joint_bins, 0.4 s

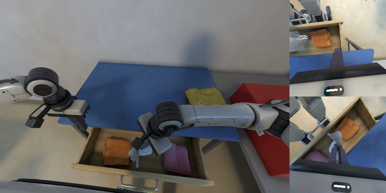R joints 68 21 -90 120 -114 77 -30, 303 34 827, 1 27 -96, 78 60 17, 9. L joints 69 73 -78 129 80 -88 -122, 338 295 868, 0 1 -100, -3 100 1, 0. Torso joints 353. Base. Head 6 49. Camera 148 8 1319, 66 7 -75, 10 -99 0

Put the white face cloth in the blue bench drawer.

125 121 133 124 127 141 173 9 128 128 128 128 128 128 128 0 128 128 128 128 128 128
